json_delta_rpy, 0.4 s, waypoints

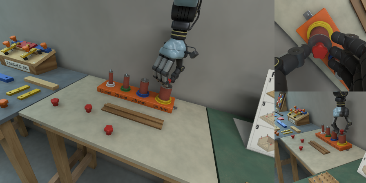R 633 -487 143, 0 -1 -100, -60 80 -1, 36, tips 0 -31 176, 30 28 178, 0 28 178, -30 28 178. Camera 49 -370 384, 87 2 -49, 9 -99 12

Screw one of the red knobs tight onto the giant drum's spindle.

{"arm": {"position": {"x": 0.5, "y": 0.4, "z": -0.4}, "rotation": {"roll": 0.2, "pitch": 0.4, "yaw": 34.6}, "grip": 0.08, "thumb": {"thumb_x": 0.0, "thumb_y": 7.0, "thumb_z": 0.0}, "index": {"index_x": 0.0, "index_y": -7.5, "index_z": 0.0}, "middle": {"middle_x": 0.0, "middle_y": -8.4, "middle_z": 0.0}, "ring": {"ring_x": 0.0, "ring_y": -7.6, "ring_z": 0.8}}}
